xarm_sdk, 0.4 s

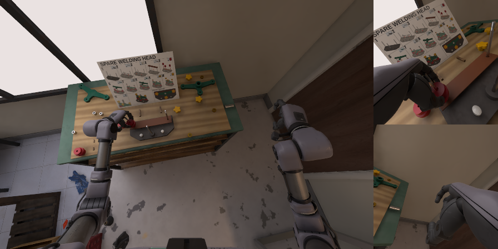R 468 -380 311, 34 -7 -94, 92 -18 34, 31, tips 15 15 109, 24 78 110, 5 43 74, -11 40 66, -27 38 59. L 526 335 100, 2 -22 -98, -100 7 -3, 34, tips 15 -21 124, 22 -68 126, 5 -71 126, -12 -43 55, -28 -40 50. Base. Head 0 69. Camera 216 0 853, 36 0 -93, 0 -100 0
right.set_servo_cartesian([468.3, -379.7, 311.4, 159.9, 0.4, 78.6])
right.set_gripper_position(273)
right.move_thumb(15.2, 14.8, 109.4)
right.move_index(23.7, 77.9, 110.4)
right.move_middle(5.0, 43.4, 73.9)
right.move_ring(-11.3, 40.4, 66.2)
right.move_little(-27.1, 38.0, 59.4)
left.set_servo_cartesian([526.1, 335.2, 99.8, -178.2, -12.4, -94.3])
left.set_gripper_position(297)
left.move_thumb(14.9, -21.0, 124.2)
left.move_index(22.3, -67.8, 125.7)
left.move_middle(5.0, -71.4, 125.5)
left.move_ring(-11.8, -42.9, 55.4)
left.move_little(-27.8, -40.3, 50.4)
base.move(0.0, 0.0, 0.0)
head.move(0.1, 68.6)

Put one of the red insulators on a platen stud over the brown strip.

right.set_servo_cartesian([468.6, -379.6, 311.3, 159.9, 0.3, 78.6])
right.set_gripper_position(272)
right.move_thumb(15.2, 15.0, 109.4)
right.move_index(23.6, 78.2, 110.6)
right.move_middle(5.0, 43.7, 73.2)
right.move_ring(-11.4, 40.3, 65.4)
right.move_little(-27.1, 38.0, 59.5)
left.set_servo_cartesian([526.1, 335.2, 88.7, -178.1, -12.3, -94.2])
left.set_gripper_position(164)
left.move_thumb(16.5, -38.5, 120.2)
left.move_index(21.8, -58.7, 123.6)
left.move_middle(5.0, -61.3, 122.0)
left.move_ring(-11.7, -43.0, 55.3)
left.move_little(-27.6, -40.4, 50.3)
